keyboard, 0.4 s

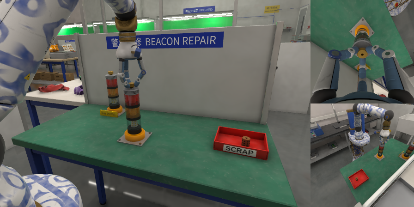R -96 158 687, 0 100 -1, -100 0 6, 21, tips 0 -18 146, 17 9 146, -15 10 146. Base. Camera 389, -1 33 94, 100 3 0

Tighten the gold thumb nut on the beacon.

> e48 x15
